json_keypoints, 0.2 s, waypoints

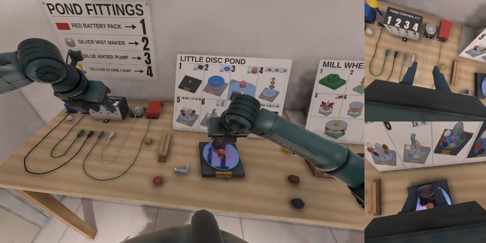R 496 -76 77, 48 6 -87, 11 -99 0, 37. L 472 297 180, 50 0 -87, 1 -100 0, 40. Base. Camera 113 10 467, 75 9 -66, 12 -99 0
{"right": {"points": [438.2, -82.7, 182.2, 492.8, -47.6, 77.4, 499.3, -104.2, 77.3]}, "left": {"points": [412.9, 296.9, 284.0, 472.7, 267.0, 179.9, 472.1, 327.2, 179.7]}, "base": [0.0, 0.0, 0.000]}

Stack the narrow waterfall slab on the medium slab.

{"right": {"points": [438.4, -83.1, 182.6, 492.5, -42.9, 77.9, 500.1, -109.3, 77.6]}, "left": {"points": [413.2, 296.9, 283.8, 473.0, 267.0, 179.7, 472.4, 327.2, 179.5]}, "base": [-0.2, -0.3, 0.000]}
